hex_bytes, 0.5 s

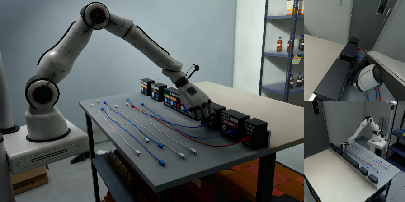R 240 440 1166, 34 93 18, 37 4 -93, 0, tips 17 55 176, 23 82 179, 9 64 89, -15 61 80, -31 59 73. Base. Camera 492, -1 28 96, 100 4 0

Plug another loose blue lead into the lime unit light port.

80B7FC7F3800800800FFF800800800800800800800800800800800800800800800800800800
